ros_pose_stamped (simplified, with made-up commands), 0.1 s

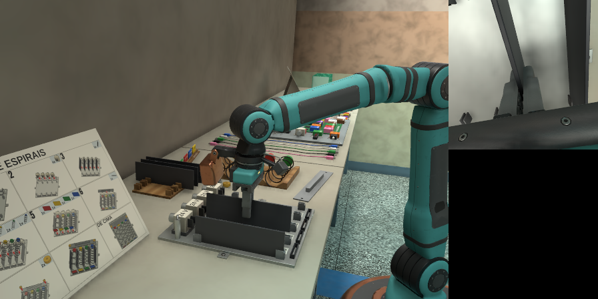R 605 296 926, 0 0 -100, 21 98 0, 3. Base. Camera 543 1214 1348, 13 -95 -27, -99 -14 2
pose: {position: {x: 0.6051, y: 0.2962, z: 0.9257}, orientation: {x: 0.105, y: 0.995, z: -0.002, w: 0.001}}
gripper: {position: 0.0033}
base: {forward: 0.0000, left: 0.0000, turn_left: 0.000}

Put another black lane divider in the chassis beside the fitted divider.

pose: {position: {x: 0.6057, y: 0.2966, z: 0.9247}, orientation: {x: 0.104, y: 0.995, z: -0.003, w: 0.006}}
gripper: {position: 0.0003}
base: {forward: 0.0001, left: 0.0000, turn_left: 0.000}
